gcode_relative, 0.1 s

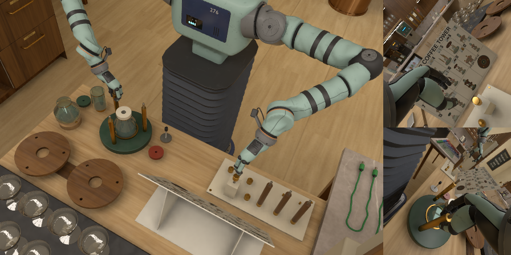R 362 -203 150, -1 -1 -100, 19 98 -1, 9, tips 9 27 104, 20 48 105, 4 49 105. L 420 357 231, 0 0 -100, -98 21 0, 30, tips 10 -18 104, 17 -61 106, 3 -61 105. Base. Camera 1005 438 1115, -56 -26 -79, -51 85 8

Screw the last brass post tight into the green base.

T1 G91 G1 X-0.9 Y1.5 Z-0.2 A0.2 B-0.1 C-7.7 S0.0
T1 M100 (thumb) 1.0 4.4 -3.2
T1 M100 (index) 0.1 -2.1 -2.2
T1 M100 (middle) -0.1 -1.7 -1.9
T2 G91 G1 X0.0 Y0.0 Z0.0 A0.0 B0.0 C0.0 S30.1
